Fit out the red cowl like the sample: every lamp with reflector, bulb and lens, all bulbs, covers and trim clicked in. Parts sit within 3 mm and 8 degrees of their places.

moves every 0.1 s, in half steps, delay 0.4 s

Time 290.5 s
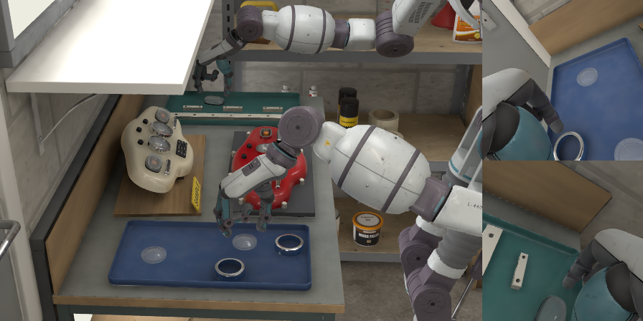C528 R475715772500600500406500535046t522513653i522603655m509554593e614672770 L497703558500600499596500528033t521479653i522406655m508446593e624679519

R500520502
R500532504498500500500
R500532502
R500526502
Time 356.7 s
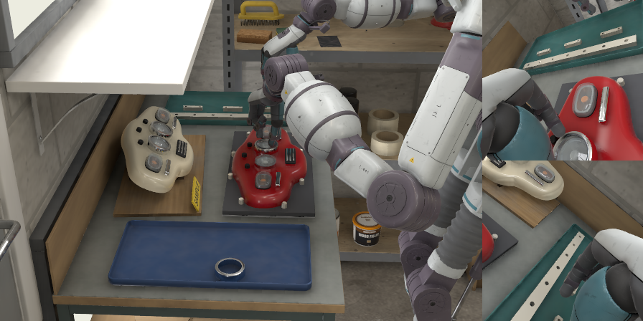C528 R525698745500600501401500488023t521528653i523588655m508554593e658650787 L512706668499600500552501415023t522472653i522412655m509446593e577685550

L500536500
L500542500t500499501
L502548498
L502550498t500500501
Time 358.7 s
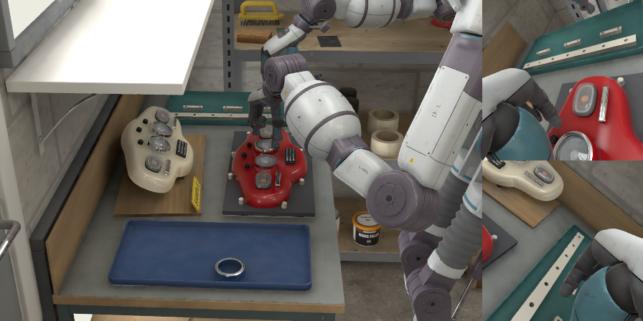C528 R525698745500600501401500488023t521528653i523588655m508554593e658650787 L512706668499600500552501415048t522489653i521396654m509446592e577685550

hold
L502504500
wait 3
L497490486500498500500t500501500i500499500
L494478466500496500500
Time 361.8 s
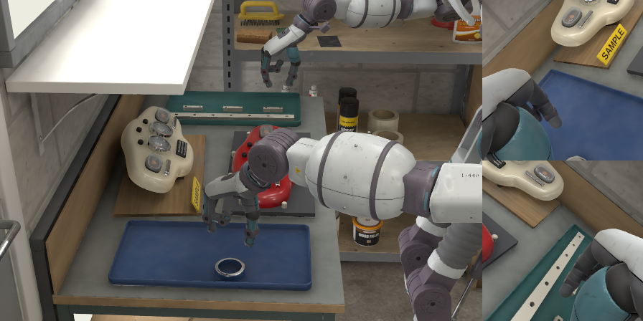C528 R525698745500600501401500488023t521528653i523588655m508554593e659650787 L489709553499600500586501449046t522488653i521397654m509445593e611641485

L500500502
hold
hold
hold
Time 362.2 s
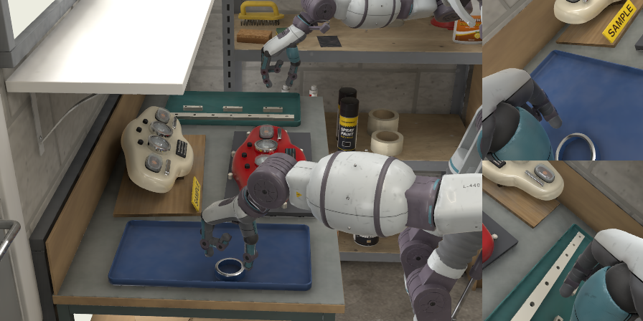C528 R525698745500600501401500488023t521528653i523588655m508554593e658650787 L489715550499600500587500451046t522488653i521397654m509445593e612644486

hold
L500498502
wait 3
L502512500
L504524500500498500500
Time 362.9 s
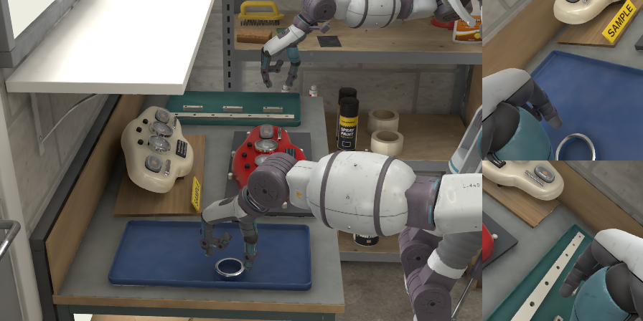C528 R525698745500600501401500488023t521528653i523588655m508554593e658650787 L489715550499600500587500451046t522488653i521397654m509445593e612644486

L504532500
L502528500
L500516498
hold
hold
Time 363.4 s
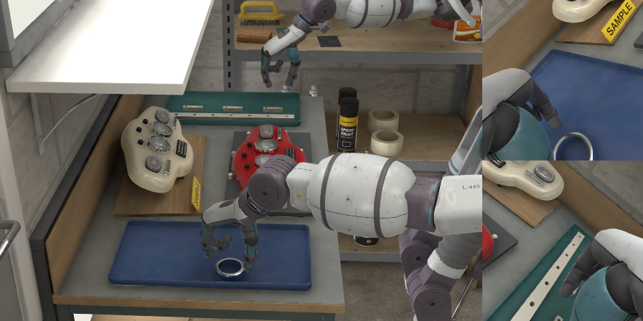C528 R525698745500600501401500488023t521528653i523588655m508554593e658650787 L489718550499600500588500452046t522488653i521397654m509445593e612645487

hold
Lt500498500i500502500
Lt500495500i500505500
Li500505500
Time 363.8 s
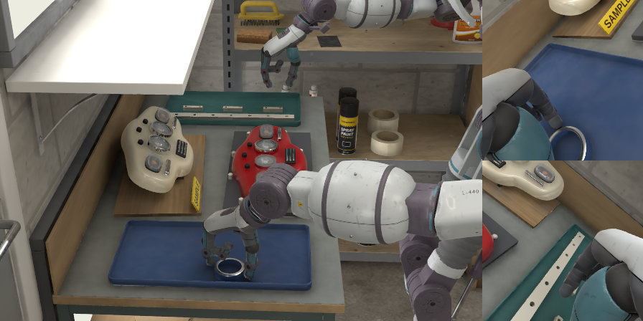C528 R525698745500600501401500488023t521528653i523588655m508554593e658650787 L489721550499600500588500452046t522488653i521397654m509445593e613647488

Lt500496500i500505500
Lt500496500i500505500
Lt500498500i500503500
Lt500492499i501507499m500500497
Lt501487499i502512499m500501496
Lt501486499i502513499m500500496
L500496500t500485498i501515498m500500496
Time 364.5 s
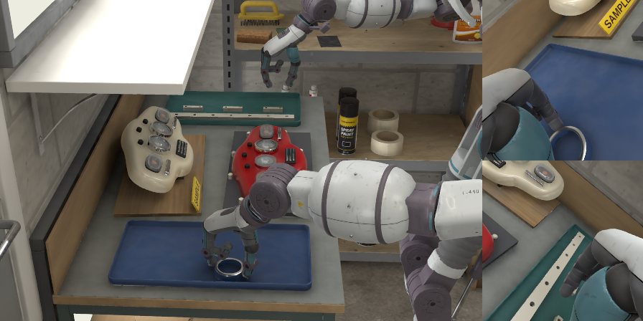C528 R525698745500600501401500488023t521528653i523588655m508554593e658650787 L489721550499600500588500452040t522484654i521402655m509445593e613647488

L500492500i501515498m500500496
L500486500m500500496
L500482500t501485498m500500496
L500478500
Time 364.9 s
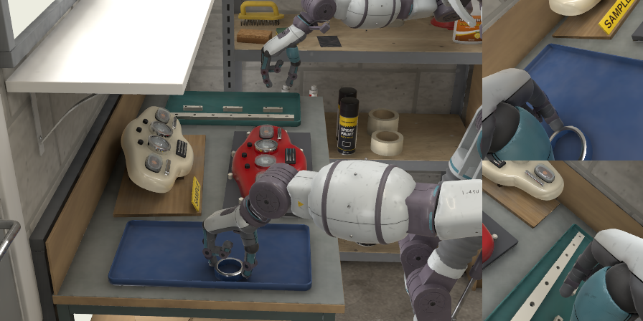C528 R525698745500600501401500488023t521528653i523588655m508554593e658650787 L489721550499600500588500452038t522482654i522403655m509446588e613647488

L500478500m500500496
L500480500
L500486500
L500492500m500499498
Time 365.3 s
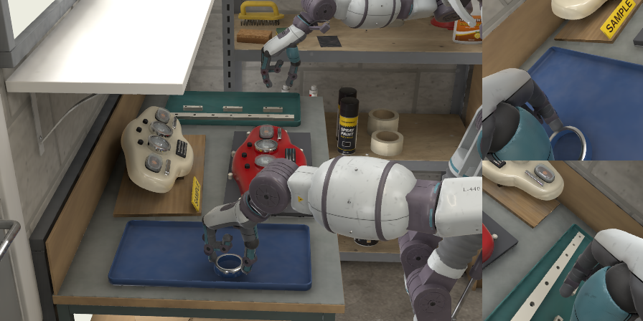C528 R525698745500600501401500488023t521528653i523588655m508554593e658650787 L489718550499600500588501452037t522482653i521403654m509445583e613645487

L500498500
hold
hold
L500480502
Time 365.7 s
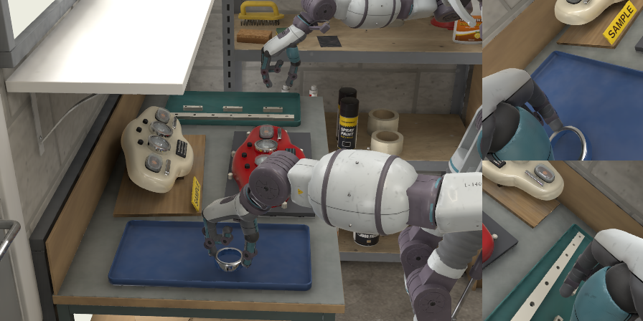C528 R525698745500600501401500488023t521528653i523588655m508554593e658650787 L489714550499600500588500452037t522482653i521403654m509445579e612643486

L501458508498500500500
L506434528496500502500
L513428551
L519444579496502502500e489524515
L523470600494502502500
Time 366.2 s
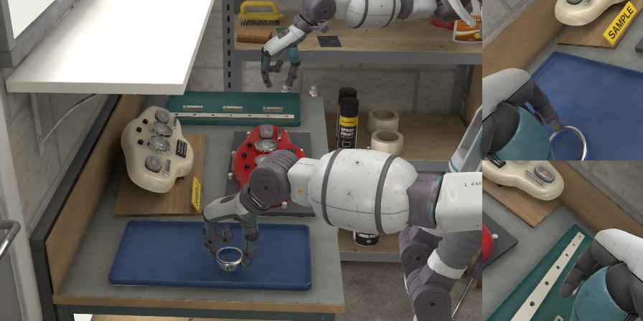C528 R525698745500600501401500488023t521528653i523588655m508554593e658650787 L489713550499600500588500452038t522482653i521403654m509444578e612643486

L527490610494500502500
L525496610496500502500
L525500612496500502500
L527500612496500502500
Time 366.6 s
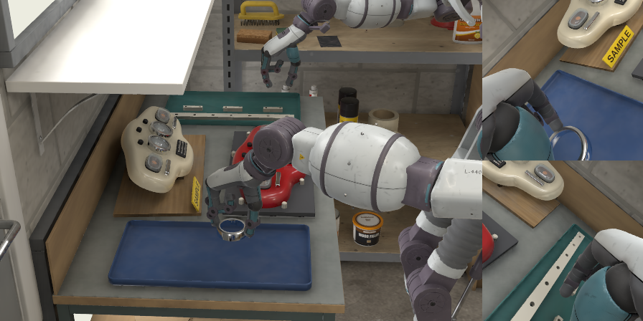C528 R525698745500600501401500488023t521528653i523588655m508554593e658650787 L492700560498600497588500452038t522482653i521403654m509444578e610642486

L527498612496502504500
L527500612
L527500612496500502500
L527500612496500502500
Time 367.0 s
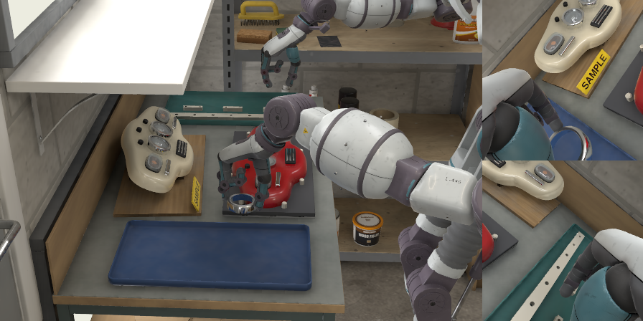C528 R525698745500600501401500488023t521528653i523588655m508554593e658650787 L498699586496600493588500452038t522482653i521403654m509444578e604660500

L525500610496500502500
L525500610496500502500
L527498612496500504500
L527500610496502504500
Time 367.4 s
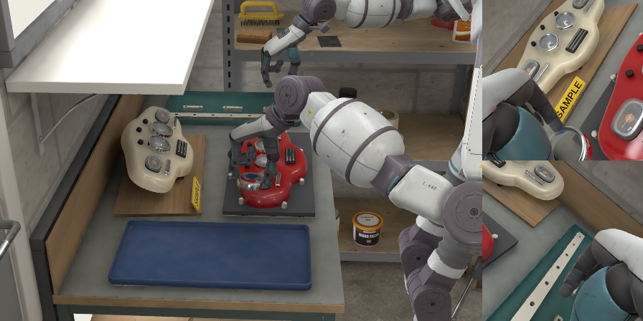C528 R525698745500600501401500488023t521528653i523588655m508554593e658650787 L502699606495599490587500452038t522482653i521403654m509444578e599671512

L525504606496502502500
L524510596496500502500
L516522565
L508530533
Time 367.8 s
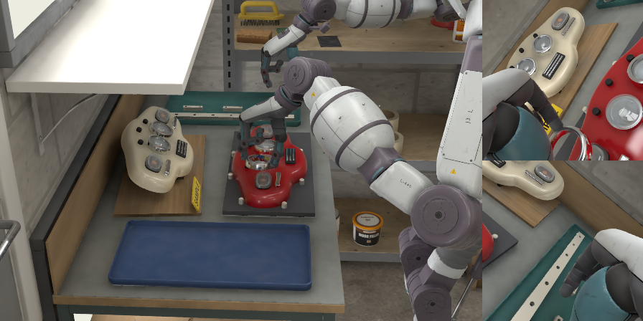C528 R525698745500600501401500488023t521528653i523588655m508554593e658650787 L508699632492599487588500452038t522482653i521403654m509444578e592685537

L503524508
hold
hold
hold
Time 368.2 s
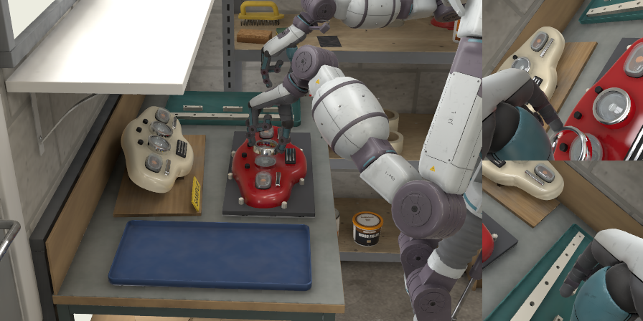C528 R525698745500600501401500488023t521528653i523588655m508554593e658650787 L512701648491598484588500452038t522482653i521403654m509444578e590689549

L498504502
L496510502
L498512500
L500510498
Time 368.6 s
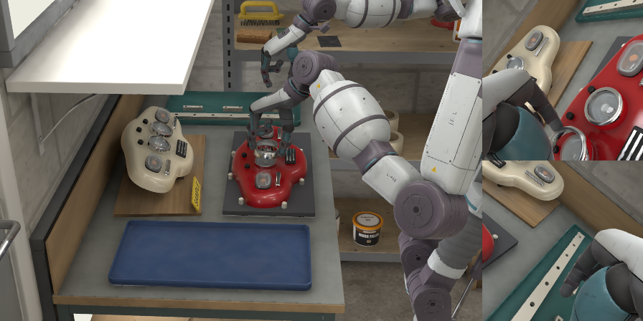C528 R525698745500600501401500488023t521528653i523588655m508554593e658650787 L513704649491598484587500452038t522482653i521403654m509444578e591690550

L498508496
L496506496502500498500
L496504494504500498500t499485498
L497502492506500496500
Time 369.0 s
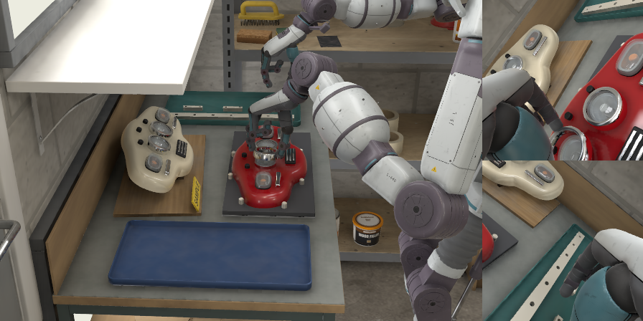C528 R525698745500600501401500488023t521528653i523588655m508554593e658650787 L512705649491598485587500451038t522482653i521403654m509444578e592690550

L495502492513500493500
L495504492519500491500e508494476
L495506492523500489500
L495506492523500487500
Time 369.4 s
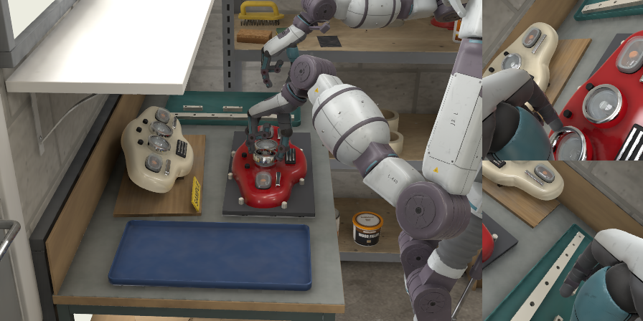C528 R525698745500600501401500488023t521528653i523588655m508554593e659650787 L512707649492599486587500451038t522482653i521403654m509444578e592690549

L496504496519500489500
L500504500513500493500
L502504502
L502502504500500502500t501485498
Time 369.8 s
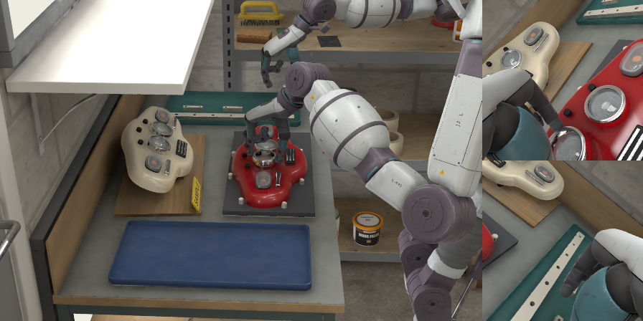C528 R525699745500600501401500488023t521528653i523588655m508554593e659650787 L511708647498600497587500451038t521482653i521403654m509444578e594689544

L504502506492500505500
L504504506486500507500
L502506504490500505500
L500506500496500504500
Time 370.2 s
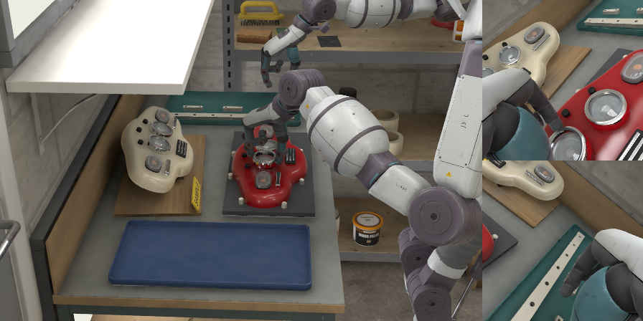C528 R525698745500600501401500488023t521528653i523588655m508554593e658650787 L511709647504600507587500451038t520482653i521403654m509444578e596688542

hold
hold
hold
hold
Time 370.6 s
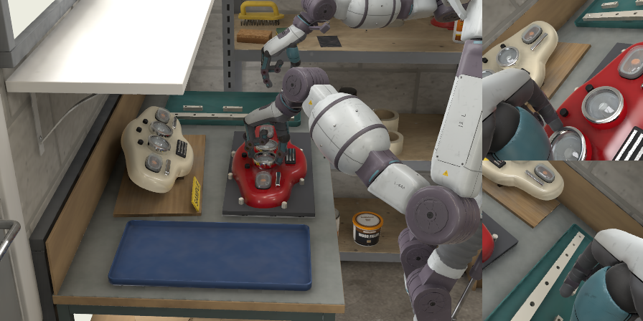C528 R525698745500600501401500488023t521528653i523588655m508554593e658650787 L511710648500600500587500451038t520482653i521403654m509444578e596689544

Lt501492499i501507499
Lt500499500i500500501
Lt500501500i500499500
hold
Lt500501500i500500499
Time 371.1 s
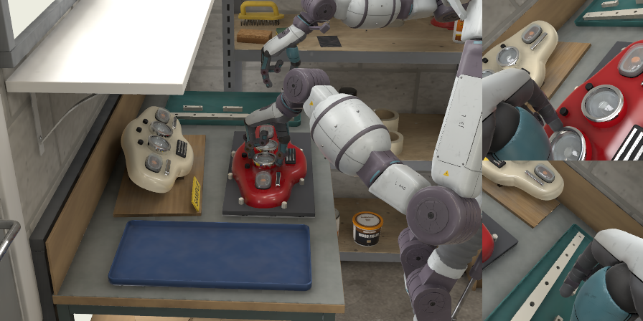C528 R525698745500600501401500488023t521528653i523588655m508554593e658650787 L511710648499600500587501451038t520482653i521403654m509444578e596689544

Lt500501500i500499500
Lt500504500i500496500
hold
Lt500502500m500501505
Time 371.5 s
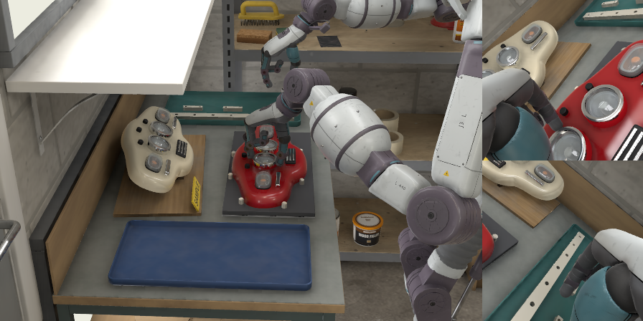C528 R525698745500600501401500488023t521528653i523588655m508554593e658650787 L511710648499600500587501451041t520484653i521401654m509444578e596689544

Lm500502509
L500498500m500501510
Lt500499500m500500508
L500494500t501499500m500499505
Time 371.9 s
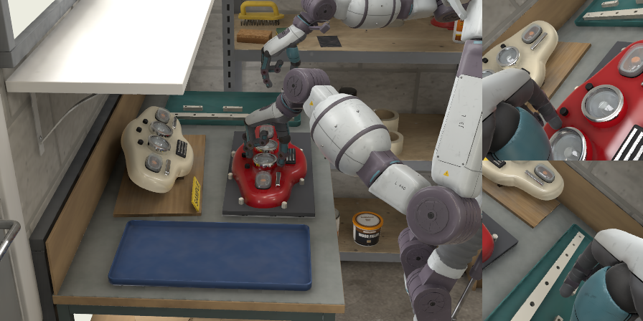C528 R525698745500600501401500488023t521528653i523588655m508554593e658650787 L511710648499600500587501451046t521487653i521398654m509444578e596689544

L500486500m500500503
L500482500
L500484500
L500492500m500500501
